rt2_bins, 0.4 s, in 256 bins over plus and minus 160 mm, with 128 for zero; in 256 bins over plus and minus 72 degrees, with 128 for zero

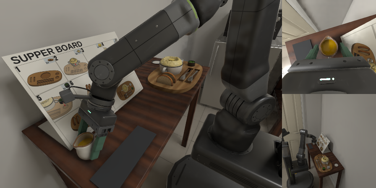R 399 420 33, 8 49 -87, 99 -16 0, 72. Base. Camera 122 530 365, 50 -67 -54, -81 -59 -2

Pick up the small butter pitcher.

0 128 128 122 128 128 128 148 128 128 128
